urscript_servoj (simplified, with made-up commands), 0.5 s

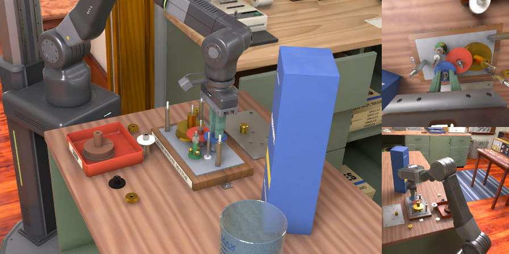R joints -3 45 61 0 73 -61, 666 -37 90, 0 0 -100, -89 45 0, 19. Torso joints 522. Base. Camera 1363 -1047 850, -52 68 -52, 78 63 3
servoj([-0.0445, 0.7936, 1.0681, 0.0034, 1.2802, -1.0601])
rq_move(211)
set_torso([0.522])
set_base([0.000, 0.000, 0.0000])

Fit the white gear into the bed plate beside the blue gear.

servoj([-0.0437, 0.7795, 1.0585, 0.0032, 1.3033, -1.0608])
rq_move(197)
